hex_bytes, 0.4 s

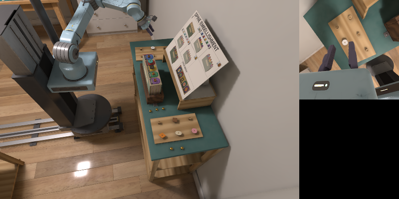R 36 697 1006, 59 80 -14, -23 0 -97, 35. Base. Camera 1670, 3 83 55, 100 -4 0

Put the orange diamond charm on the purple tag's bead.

A42B7871A9E28375AD820800800800
